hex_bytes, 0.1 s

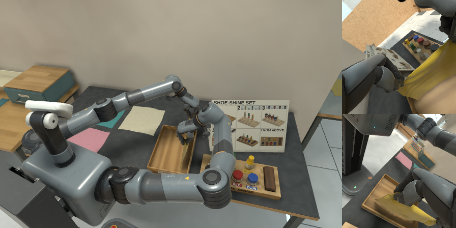R 38 775 683, -2 100 1, -97 -3 26, 0, tips 17 37 124, 24 50 125, 6 47 123, -14 42 56. L 87 776 869, 2 100 -1, -96 2 27, 0, tips 16 -37 123, 24 -47 124, 6 -43 123, -14 -43 56. Base. Camera 994, -2 66 75, 100 3 0

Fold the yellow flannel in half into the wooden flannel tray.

800800800800800800FEE800800800800800800800800800800800800800800800800800800FFF800800800800800800800800800800800800800800800
